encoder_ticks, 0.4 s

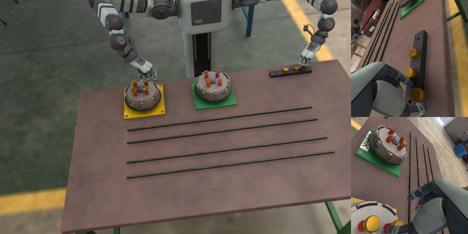R joints 160 67 27 109 49 -36 -101, 434 -303 158, -1 0 -100, 50 87 0, 35, tips 12 6 105, 12 72 106, 5 36 62, -9 34 55. L joints 112 104 73 106 69 -22 -130, 343 437 31, -1 -1 -100, -67 74 0, 20, tips 13 -17 104, 13 -62 105, 6 -37 62, -8 -34 55. Torso joints 663. Base. Camera 1397 -192 1052, -63 -1 -78, 9 99 -9
3865,2813,2360,3293,2601,1639,895,35,12,6,105,12,72,106,5,36,62,-9,34,55,3322,3229,2883,3255,2831,1795,570,20,13,-17,104,13,-62,105,6,-37,62,-8,-34,55,663,0,0,2048

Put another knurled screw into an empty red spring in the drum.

3865,2814,2360,3293,2601,1639,895,36,12,6,105,12,72,106,5,36,61,-9,34,54,3322,3229,2880,3255,2827,1796,570,13,13,-20,104,13,-57,105,6,-37,62,-8,-33,55,663,0,0,2048
